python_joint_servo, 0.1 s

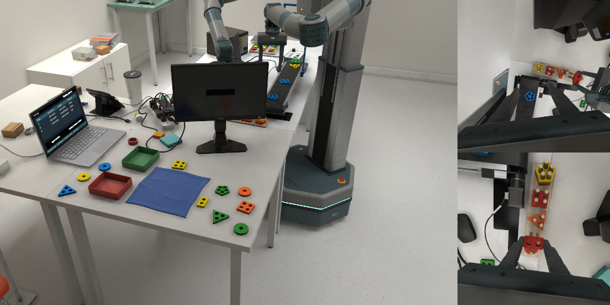R joints 81 16 -117 90 -100 60 127, 575 -44 97, -1 1 -100, 75 66 0, 52. L joints 81 30 -94 134 -101 89 -14, 407 94 277, 0 0 -100, 88 -47 0, 78. Torso joints 833. Base. Camera 1422 1578 970, -40 -74 -54, -88 47 0
right.servo_j([1.408, 0.275, -2.037, 1.565, -1.742, 1.056, 2.224])
right.gripper.move(0.052)
left.servo_j([1.422, 0.528, -1.640, 2.337, -1.769, 1.558, -0.248])
left.gripper.move(0.078)
torso.move(0.833)
base.move(0.000, 0.000, 0.000)

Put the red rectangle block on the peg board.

right.servo_j([1.379, 0.260, -2.040, 1.536, -1.760, 1.039, 2.226])
right.gripper.move(0.041)
